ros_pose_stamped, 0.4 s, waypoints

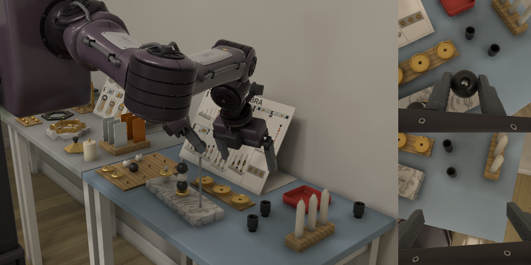R 392 -346 270, 41 13 -90, 29 -96 0, 110. L 442 -114 221, 50 -35 -79, -57 -82 0, 34. Base. Camera -353 -1063 709, 60 72 -34, 77 -64 0
right_pose: {position: {x: 0.3921, y: -0.3455, z: 0.2699}, orientation: {x: -0.964, y: -0.144, z: -0.219, w: 0.034}}
right_gripper: {position: 0.1100}
left_pose: {position: {x: 0.4417, y: -0.1139, z: 0.2211}, orientation: {x: 0.904, y: -0.283, z: 0.307, w: 0.095}}
left_gripper: {position: 0.0344}
base: {forward: 0.0000, left: 0.0000, turn_left: 0.000}

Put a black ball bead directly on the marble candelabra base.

right_pose: {position: {x: 0.3920, y: -0.3453, z: 0.2699}, orientation: {x: -0.964, y: -0.144, z: -0.219, w: 0.034}}
left_pose: {position: {x: 0.4415, y: -0.1140, z: 0.0997}, orientation: {x: 0.903, y: -0.282, z: 0.310, w: 0.097}}
left_gripper: {position: 0.0284}
base: {forward: 0.0001, left: 0.0000, turn_left: 0.000}
